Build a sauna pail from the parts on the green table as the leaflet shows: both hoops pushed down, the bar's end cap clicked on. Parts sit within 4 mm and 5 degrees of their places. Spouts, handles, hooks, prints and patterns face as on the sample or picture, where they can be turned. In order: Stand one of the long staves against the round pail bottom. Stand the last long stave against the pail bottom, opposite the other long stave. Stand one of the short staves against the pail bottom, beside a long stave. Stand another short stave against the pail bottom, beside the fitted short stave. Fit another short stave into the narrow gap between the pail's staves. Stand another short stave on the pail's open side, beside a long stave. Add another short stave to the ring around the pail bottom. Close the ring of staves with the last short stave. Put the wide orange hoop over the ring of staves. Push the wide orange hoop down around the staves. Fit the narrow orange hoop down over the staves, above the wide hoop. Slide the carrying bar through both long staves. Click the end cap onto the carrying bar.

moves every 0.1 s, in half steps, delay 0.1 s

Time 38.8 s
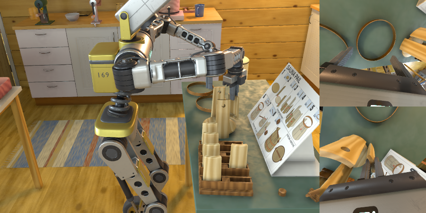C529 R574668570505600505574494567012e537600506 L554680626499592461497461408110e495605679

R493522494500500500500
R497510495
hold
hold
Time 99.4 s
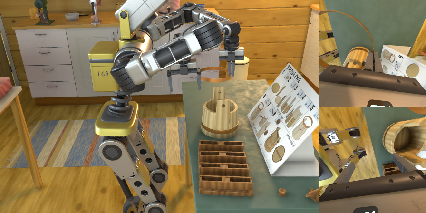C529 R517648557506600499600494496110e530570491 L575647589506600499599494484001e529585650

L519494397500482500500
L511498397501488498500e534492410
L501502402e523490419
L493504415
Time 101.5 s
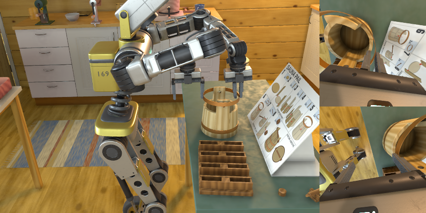C529 R521658557503600500600497497109e532577492 L575658555509600499600491497013e541588620

R515524500e502502509 L477532500501500504513
R513520499 L479526500
R513514499 L484518499
L485512500
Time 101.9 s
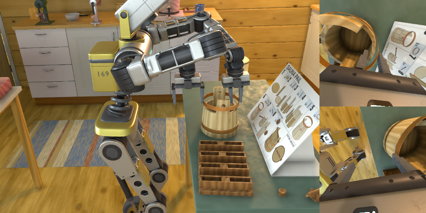C529 R521664557504600500600496497109e533579493 L573664555509600499600491497029e542590620

R515500500
hold
hold
R515504500 L488512499
R513512499501502496500 L490520497502502507500
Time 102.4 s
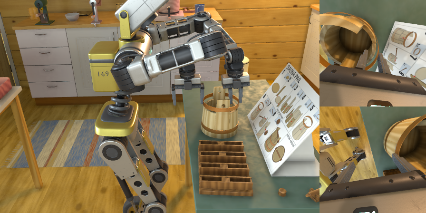C529 R521665557504600500600496497109e534580494 L573665555509600499600491497029e542590620

R513514499 L490522497
R513510499 L490518499
R513508499 L488514499
R513510499 L488514499
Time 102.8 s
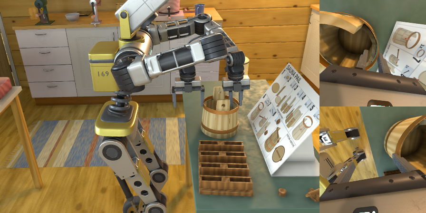C529 R521668557503600500600497497109e534581494 L573668555508600500600492497028e542592619

hold
hold
hold
R514504502 L485510500
R518510501 L481516501
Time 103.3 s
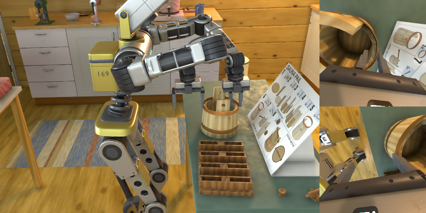C529 R521669557503600500600497497109e534582494 L573669555508600500600492497028e542593619

R518512501 L479520500
R521512500 L479522500
R521514500 L479524500500502506500
R521518498 L479526500
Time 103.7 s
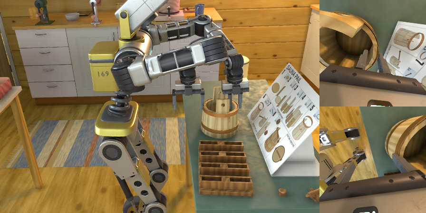C529 R521672557502600500600498497108e535584495 L573671555509600500600491497029e543594619

R521518500 L480526498
R519516499 L478524498
R519514499 L478522498
R519512499 L477520500
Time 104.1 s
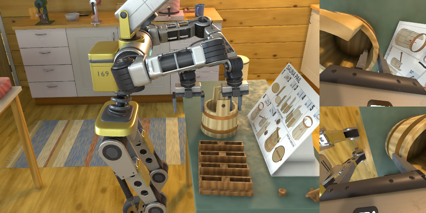C529 R521675557503600500600497497108e535586495 L573675555509600499600491497029e543596619

hold
hold
R513504498 L484508499
R509502498 L490502499
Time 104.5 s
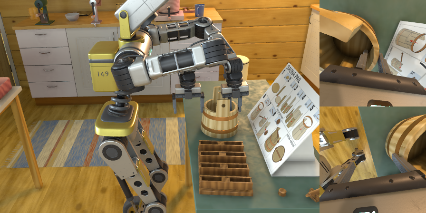C529 R521676557504600501600496497108e536586496 L573676555510600499599490497029e543596619

R502500499 L496500499
R498500499 L501500498
L502500499
hold
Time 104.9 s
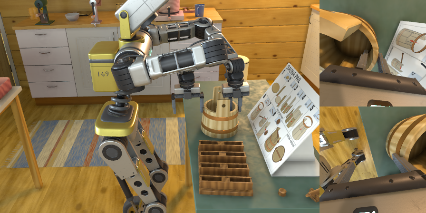C529 R520676557505600500600495496110e536586496 L573676555507600500600493496027e543597618

hold
hold
R496508499500500494500 L500506500499500504500
R492516500499500489500 L502510501500500506500
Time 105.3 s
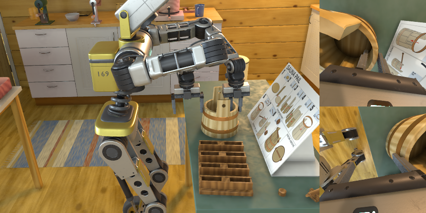C529 R521676557505600500600495496110e536586496 L573676555506600500600494496027e543597618

R489520501499500489500 L502512501500500508500
R491518502499500489500 L502510501500500508500
R494510500e499498518
Re497492512
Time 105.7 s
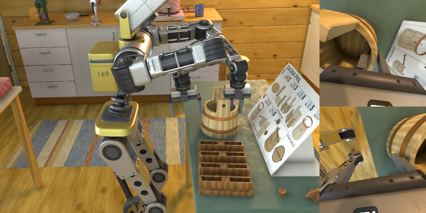C529 R519680557513599499599487496110e536587501 L574678555501600500600499496027e543600617

R500500500
hold
R502504499 L500504500
R506518500 L500518500
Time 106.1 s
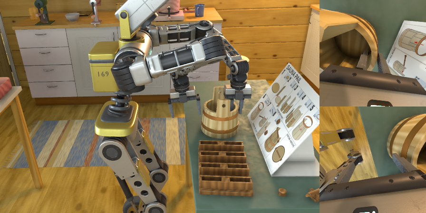C529 R518680557514599499599486496110e535586503 L574678555500600500600500496027e543600616

R509532498501500498500 L498532499
R508540500 L498538499
R506540500 L500538500
R504532501 L499532502
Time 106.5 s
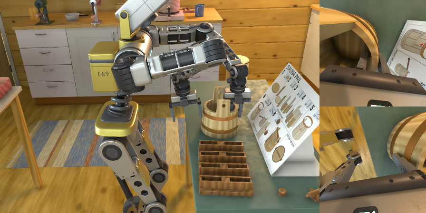C529 R520686557514599499599486496110e536590504 L573684555500600500600500496027e543603616

R502524499 L500522500
R502512501 L500512500
hold
hold
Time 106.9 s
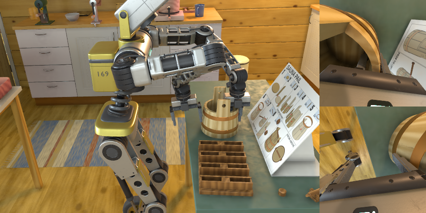C529 R520690557515599500599485496110e536593505 L574688555501600500600499496027e544605615

hold
R498494499 L500494500
R494478498 L500480500
R492446500 L500452500
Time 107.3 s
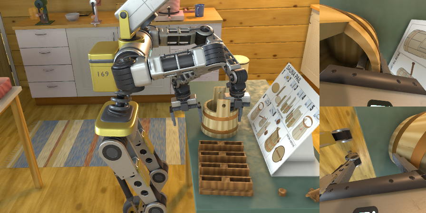C529 R520690557515599499599485496110e536593505 L574688555500600500600500496027e544605615

R487420501 L500428500
R492402500502506499500 L500410500
R499396498504514495500e481430472 L501404498502500501519
R507396490504520493500e476428462 L499400487502510501500
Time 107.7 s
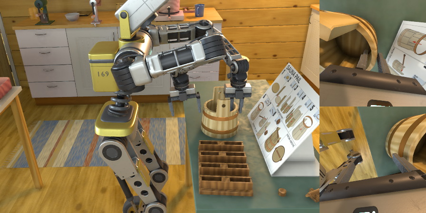C529 R519678557515599500599485496110e535583500 L574677555500600500600500496027e543598617

R515402477507522491460 L498404479500520500500
R531428449507526490460 L497412474500522500500
R545458423508528488460 L497424474500520500500
R553486409509526490460 L497446480500514500500
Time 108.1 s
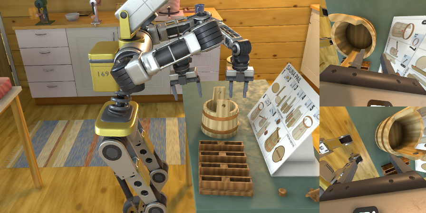C529 R522655552522598502595479478080e529570489 L573654552500600500599500485046e542588616

R556502406509524490464 L499468489500508500500
R556510406509522492500e460516391 L500486494
R554512405509520492500e451520396 L501496498
R554512405509520492500 L500500500
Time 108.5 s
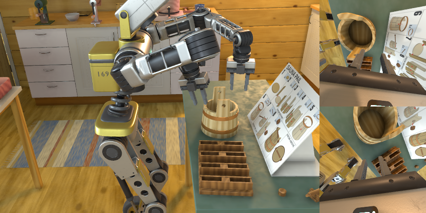C529 R533654532529596504588475460034e522571465 L573646549501600500598499478046e541585613

R552514405509520492500
R554516407509520492500
R554516407509520492500e433556421
R554518407509520492500e431560428
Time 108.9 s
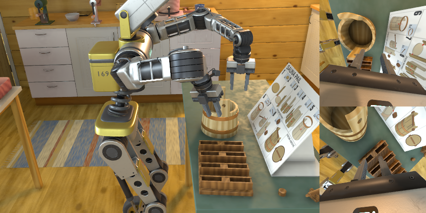C529 R545657512535594506580474446034e508579444 L573646548500600500598500478046e541585613

R554520405509520492500e429564436
R554520405511520491500
R554520407511520491500
R553522409510520493500
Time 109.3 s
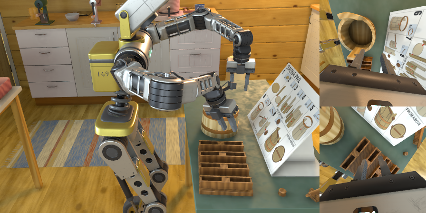C529 R554660494540591507571474434034e494592431 L573646548500600500598500478046e541585613

R553524409510520493500
R554526407513520491500
R551526409513518491500
R551528409512518493500
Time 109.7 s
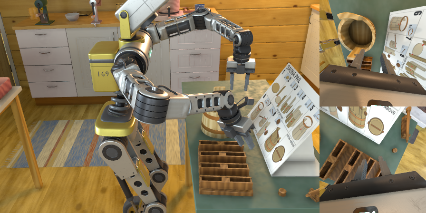C529 R566665475547588508559476423034e485597427 L573646549500600500598500478046e541585613

R551528409512518493500
R551530409512518493500
R551530409513518491500
R553530411515520492500
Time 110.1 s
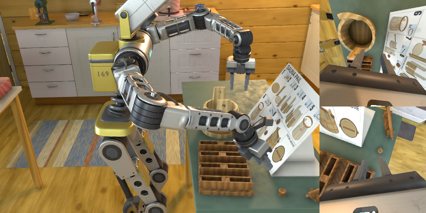C529 R578672452553584510545482413034e484601426 L573646549500600500598500478046e541585613

R554528412517520492500
R552528419514518494500
R549526429512514493500
R540520453507508496500
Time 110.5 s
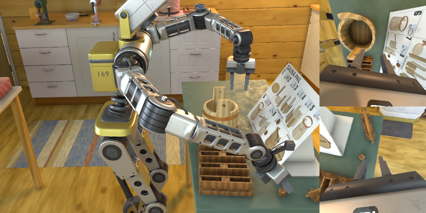C529 R589678434559580511532490406034e491605428 L573646548500600500598499478046e541585613

R528512475502504499500
R515504492
hold
hold
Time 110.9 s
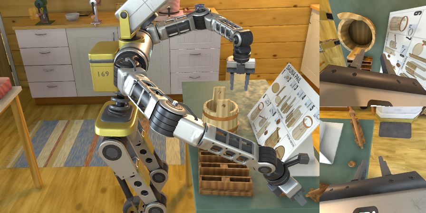C529 R595681427561579512528493404034e496609431 L573646549500600500598500478046e541585613

B501500501
B507500511
B516500527
R505502504 L503502503 B523501540
L505502504499500502500 B524501541
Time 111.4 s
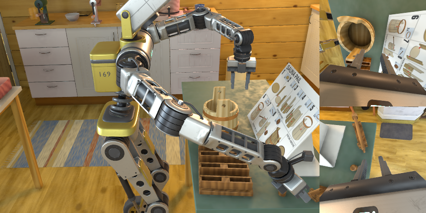C529 R599681429561578513530493405034e503609433 L574645551501600500598499480046e542585616

B518501529
hold
R495498495 L495498495
R495498496
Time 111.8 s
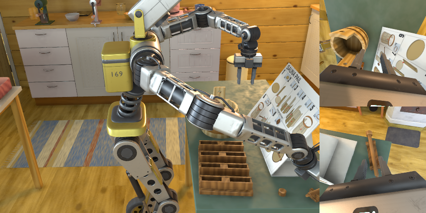C529 R621682446558579519539493408034e522609438 L584646564500600500600500490046e544585624

L500500500
hold
hold
hold
